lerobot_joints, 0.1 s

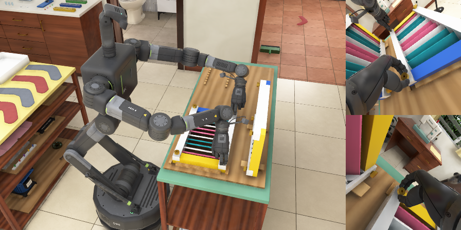R joints 77 11 -78 53 41 -107 118, 611 -187 79, 1 0 -100, 14 -99 0, 18, tips 14 30 124, 23 64 125, 7 63 125, -10 43 56, -22 42 51. L joints 78 25 -72 38 109 -79 -81, 609 194 79, 0 0 -100, -3 100 0, 18, tips 16 -31 124, 24 -63 125, 6 -64 125, -10 -43 56, -22 -42 51. Torso joints 292. Base. Camera 703 -1222 1171, -24 74 -63, 96 28 -3
{"right_j1.pos": 77.4, "right_j2.pos": 11.4, "right_j3.pos": -78.0, "right_j4.pos": 53.4, "right_j5.pos": 40.7, "right_j6.pos": -107.2, "right_j7.pos": 118.3, "right_grip.pos": 19, "right_thumb_x.pos": 14.1, "right_thumb_y.pos": 30.3, "right_thumb_z.pos": 124.0, "right_index_x.pos": 23.4, "right_index_y.pos": 63.7, "right_index_z.pos": 124.9, "right_middle_x.pos": 6.6, "right_middle_y.pos": 63.0, "right_middle_z.pos": 125.2, "right_ring_x.pos": -10.2, "right_ring_y.pos": 42.8, "right_ring_z.pos": 56.1, "right_little_x.pos": -22.0, "right_little_y.pos": 41.8, "right_little_z.pos": 50.9, "left_j1.pos": 77.6, "left_j2.pos": 24.5, "left_j3.pos": -71.6, "left_j4.pos": 38.2, "left_j5.pos": 108.6, "left_j6.pos": -79.0, "left_j7.pos": -81.2, "left_grip.pos": 19, "left_thumb_x.pos": 16.5, "left_thumb_y.pos": -30.7, "left_thumb_z.pos": 124.0, "left_index_x.pos": 23.5, "left_index_y.pos": -63.1, "left_index_z.pos": 125.1, "left_middle_x.pos": 6.1, "left_middle_y.pos": -64.1, "left_middle_z.pos": 125.4, "left_ring_x.pos": -10.1, "left_ring_y.pos": -42.6, "left_ring_z.pos": 55.7, "left_little_x.pos": -22.0, "left_little_y.pos": -41.9, "left_little_z.pos": 51.0, "t1.pos": 291.7, "forward.pos": 0.0, "left.pos": 0.0, "turn_left.pos": 0.0}

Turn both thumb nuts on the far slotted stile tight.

{"right_j1.pos": 77.4, "right_j2.pos": 11.5, "right_j3.pos": -78.0, "right_j4.pos": 53.3, "right_j5.pos": 40.7, "right_j6.pos": -107.1, "right_j7.pos": 118.1, "right_grip.pos": 3, "right_thumb_x.pos": 17.3, "right_thumb_y.pos": 46.5, "right_thumb_z.pos": 119.0, "right_index_x.pos": 22.4, "right_index_y.pos": 56.1, "right_index_z.pos": 122.6, "right_middle_x.pos": 6.1, "right_middle_y.pos": 55.0, "right_middle_z.pos": 122.1, "right_ring_x.pos": -10.7, "right_ring_y.pos": 42.4, "right_ring_z.pos": 55.7, "right_little_x.pos": -21.5, "right_little_y.pos": 41.6, "right_little_z.pos": 51.0, "left_j1.pos": 77.7, "left_j2.pos": 24.2, "left_j3.pos": -71.6, "left_j4.pos": 37.5, "left_j5.pos": 108.6, "left_j6.pos": -79.0, "left_j7.pos": -81.3, "left_grip.pos": 3, "left_thumb_x.pos": 13.2, "left_thumb_y.pos": -46.1, "left_thumb_z.pos": 119.0, "left_index_x.pos": 22.6, "left_index_y.pos": -56.1, "left_index_z.pos": 122.9, "left_middle_x.pos": 5.9, "left_middle_y.pos": -55.0, "left_middle_z.pos": 122.1, "left_ring_x.pos": -10.6, "left_ring_y.pos": -42.2, "left_ring_z.pos": 56.0, "left_little_x.pos": -21.5, "left_little_y.pos": -41.3, "left_little_z.pos": 51.3, "t1.pos": 291.7, "forward.pos": 0.0, "left.pos": 0.1, "turn_left.pos": 0.0}
